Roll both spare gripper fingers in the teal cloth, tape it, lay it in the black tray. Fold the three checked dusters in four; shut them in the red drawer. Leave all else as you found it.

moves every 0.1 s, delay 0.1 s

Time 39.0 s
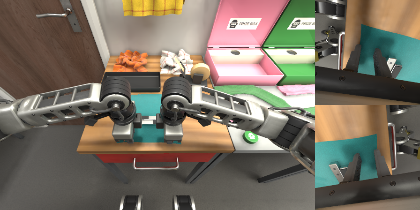C552 R509611303500600500500500400028e578572289 L476611303500600500500500600027e406564288 E500552

R500502500 L500503500500500500492
R500502500500500500492
L500502500500500500495
R500503500500500500495
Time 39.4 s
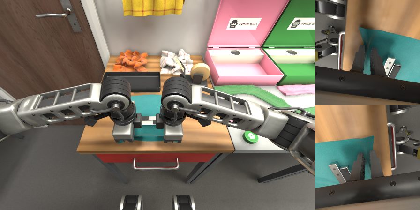C552 R509611303500600500501500400012e578572289 L476611303500600500500500600013e406564288 E500552

L500503500500500500497
R501503501500500500497
hold
hold
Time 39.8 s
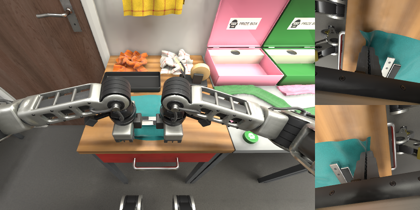C552 R509611303500600500501500400002e578572289 L476611303500600500500500600002e406564288 E500552

L500502500500500500497
hold
L500503500
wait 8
L500502500
hold
hold
R500499501499501499500 L500499500498500500500
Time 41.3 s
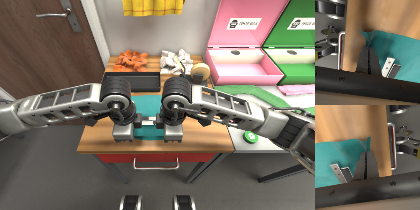C552 R509611303500600500501500400002e578572289 L476611303500600501500499600002e406564288 E500552

R500496502498501499500 L500496501497500501500
R500493503497500500500 L500493502497500501500
R501492503497500500500 L500492503497500500500
R500492504496500500500 L500492504495500500500
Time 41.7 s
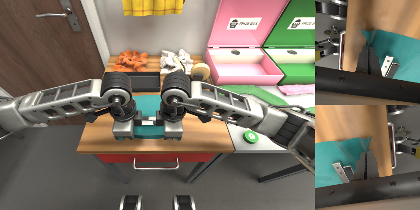C552 R509609303500600497500497400002e577572290 L476609303499600496500504600002e407563289 E500552

R500492505493500500500 L500492505493500500500
R500492506492500500500 L500492505492500500500
R500492506492500500500e497490509 L500492505492500500500
R500493505493500500500e498488509 L500493506493500500500
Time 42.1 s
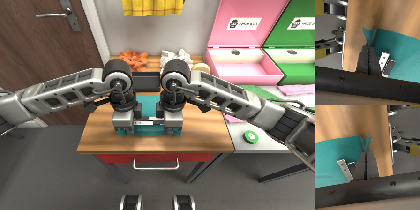C552 R509605306500599487500487401002e576570291 L476605305500599486499514599002e408561291 E500552

R500495506493500500500e499489508 L500495506494500500500
R500496506494500500500e498490507 L500496506494500500500e504494505
R500496506494500500500e498490507 L500496506494500500500e503491506
R500496506494500500500e497491506 L500496506494500500500e503491507
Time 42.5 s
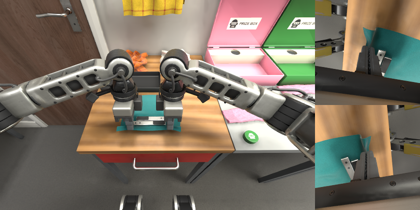C552 R509603308500597477500477403002e575565295 L476603308500597477500523597002e410560293 E500552

R500497507494500500500e497491506 L500497507494500500500e504492506
R500499508493500500500e496491506 L500498508492500500500e506492507
R500499509491500500500e494491507 L500499509491500500500e508492508
R500500509491500500500e492492507 L500501509491500500500e509493507
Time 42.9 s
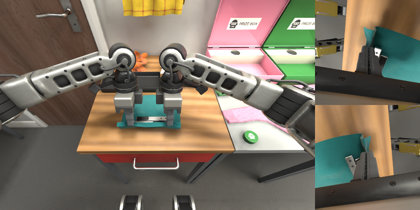C552 R509602312500594465500465406002e573560299 L476602312500593464500536593002e413555297 E500552

R500500509491500500500e492492506 L500500509491500500500e509494507
R500501509492500500500e491492506 L500501509492500500500e510494507
R500503509492500500500e490493505 L500503509492500500500e510495506
R500504508492500500500e489494505 L500504508492500500500e511496506
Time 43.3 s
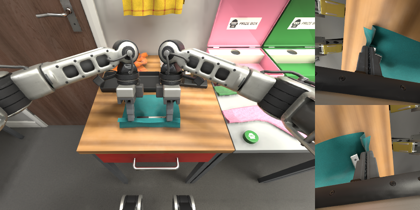C552 R509602315500589455500455411002e570557301 L476602315500589454500546589002e417553299 E500552

R500504507492500500500e489495504 L500504507493500500500e511496506
R500505506494500500500e490495504 L500505506494500500500e510496505
R500505506495500500500e492495503 L500506506495500500500e510497504
R500506506496500500500e491496503 L500506506495500500500e510498504
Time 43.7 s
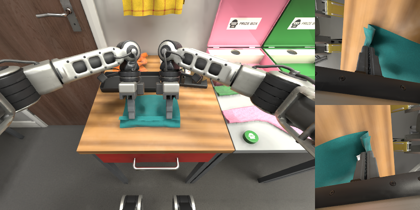C552 R509604318500584445500445416002e565555303 L476604318500583445500555583002e421551301 E500552

R500506505496500500500e491496502 L500505505496500500500e509498503
R500504503 L499504503498500500500e505499502
hold
hold
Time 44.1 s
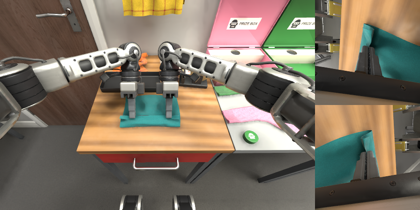C552 R509605320500581441500441419002e562553304 L476606320500581441500559581002e425550303 E500552

hold
R501501501500500500518 L500499501500500500518
Re500495501 Le501495503
R500501501 L501499502
Re500496501 L501499503e501493502
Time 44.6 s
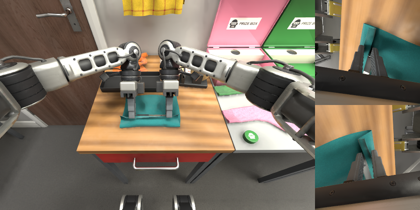C552 R509605321500581441500441419019e562552304 L476606320500581441500559581020e425549303 E500552

R501504500
R501502501e500495502 L500499502
R500502502e499494502 L500499503
R500500503e498494502 L500499503
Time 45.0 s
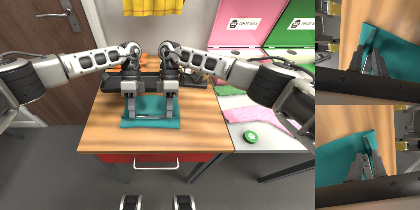C552 R509605321500581441500441419020e561550305 L476605321500581441500559581020e426548304 E500552

R500499503e497496502 L500499503
R500499504 L500499504
R500499505 L500498505
R500497506 L500498506
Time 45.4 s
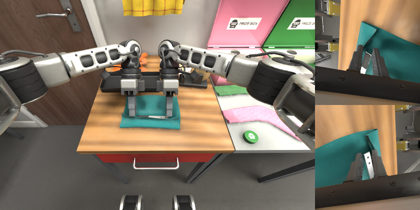C552 R509605323500581441500441419020e560549306 L476605322500581441500559581020e427547304 E500552

R500495508502500500500 L500496508502500500500
R500492510504500500500 L500493510504500500500
R500488512508501500500 L500487512509500500500
R500485512511500500500 L500485513511500500500
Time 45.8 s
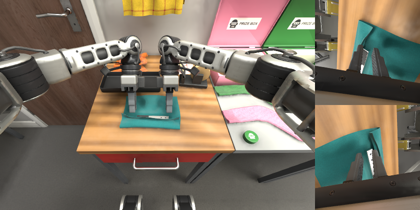C552 R509603326500583444500444417020e559547306 L476603326500582443500557582020e428546305 E500552

R500489508508500500500 L500489508508500500500
hold
hold
R500500500500500500500
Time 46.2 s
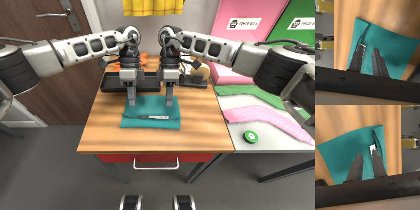C552 R509599329500588453500453412020e562543307 L476598329500588453500547588020e425542305 E500552

R500500499501500500480 L500500499500500500480
R499499494505500500500 L501499494505500500500
R498497489509500500500 L502498488509500500500
R497496485512499500500 L503497485511500500500
